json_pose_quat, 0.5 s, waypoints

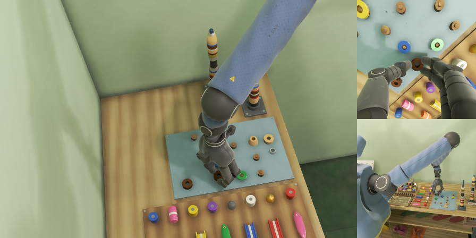R 664 -464 40, -1 1 -100, -69 73 2, 21, tips 0 -23 175, 15 20 177, -15 21 177. Base. Camera 696 201 1220, 5 -60 -80, -99 6 -11
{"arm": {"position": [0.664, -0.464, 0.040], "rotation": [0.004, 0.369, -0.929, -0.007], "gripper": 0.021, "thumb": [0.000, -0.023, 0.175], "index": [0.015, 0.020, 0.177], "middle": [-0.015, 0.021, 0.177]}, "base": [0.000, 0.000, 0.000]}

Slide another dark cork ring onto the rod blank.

{"arm": {"position": [0.604, -0.574, 0.184], "rotation": [0.002, 0.403, -0.915, -0.005], "gripper": 0.006, "thumb": [0.000, -0.009, 0.171], "index": [0.015, 0.010, 0.174], "middle": [-0.015, 0.011, 0.174]}}
